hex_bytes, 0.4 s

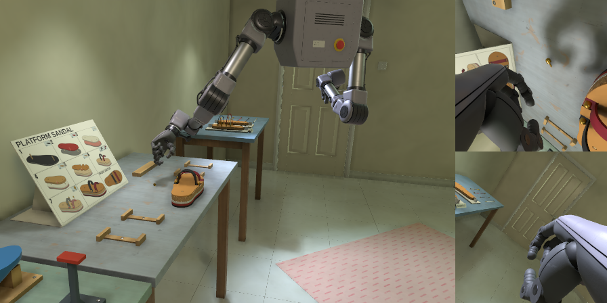R 534 213 1903, 4 91 41, 10 -41 91, 5, tips 16 32 108, 22 61 109, 5 44 74, -11 40 66, -27 38 59. L -245 408 1357, 21 36 -91, 84 -54 -2, 10, tips 16 -29 109, 22 -64 110, 5 -44 74, -11 -40 66, -27 -37 59. Base. Camera 526, 1 26 97, 100 -3 0

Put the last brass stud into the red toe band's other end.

800800800800800800F1480080080080080080080080080080080080080080080089C71F7CA7D0A0D50DE5C800800800800800800800800800800800800800800800800800800
